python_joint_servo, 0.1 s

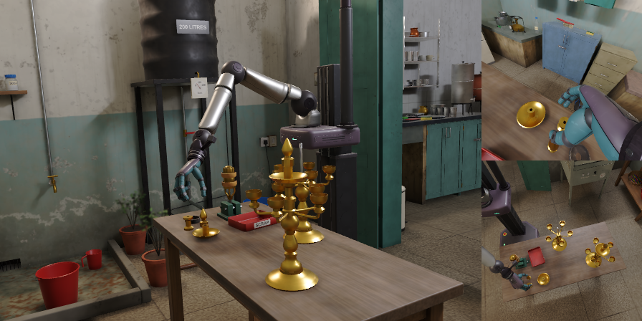R joints 3 66 29 80 44 6 -50, 649 269 123, -13 42 -90, 96 29 0, 58, tips 15 10 124, 24 83 125, 6 83 125, -10 40 66, -21 39 59. Torso joints 735. Base. Camera 990 1696 462, -34 -93 -15, -94 35 -5
arm.servo_j([0.058, 1.149, 0.500, 1.390, 0.772, 0.098, -0.870])
arm.gripper.move(0.058)
arm.move_thumb(0.015, 0.010, 0.124)
arm.move_index(0.024, 0.083, 0.125)
arm.move_middle(0.006, 0.083, 0.125)
arm.move_ring(-0.010, 0.040, 0.066)
arm.move_little(-0.021, 0.039, 0.059)
torso.move(0.735)
base.move(0.000, 0.000, 0.000)

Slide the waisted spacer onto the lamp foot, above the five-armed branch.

arm.servo_j([0.109, 1.283, 0.480, 1.204, 0.697, 0.282, -0.935])
arm.move_thumb(0.015, 0.011, 0.124)
arm.move_little(-0.021, 0.039, 0.058)
